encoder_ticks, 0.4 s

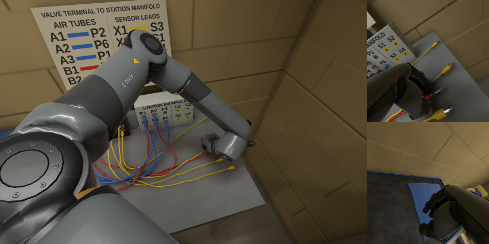R joints 101 128 -94 130 -108 103 -76, 348 -452 316, -1 1 -100, 3 -100 -1, 23, tips 17 27 123, 25 66 124, 6 66 125, -13 40 67. L joints 85 44 -112 95 -123 73 -35, 514 171 18, 7 -5 -100, -51 -86 1, 22, tips 17 -27 124, 25 -66 124, 6 -66 124, -13 -40 66. Torso joints 756. Base. Head 35 48. Camera 115 45 649, 55 38 -74, 57 -82 0
3201,3503,974,3525,818,3216,1189,23,17,27,123,25,66,124,6,66,125,-13,40,67,3015,2549,771,3133,648,2884,1646,22,17,-27,124,25,-66,124,6,-66,124,-13,-40,66,756,0,0,2048,2447,2595

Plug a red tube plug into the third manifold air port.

3200,3500,973,3523,819,3217,1190,22,16,27,124,25,66,124,6,67,124,-13,40,67,3008,2542,770,3124,644,2880,1647,22,17,-27,123,25,-66,124,6,-66,124,-13,-40,66,756,0,0,2048,2446,2595
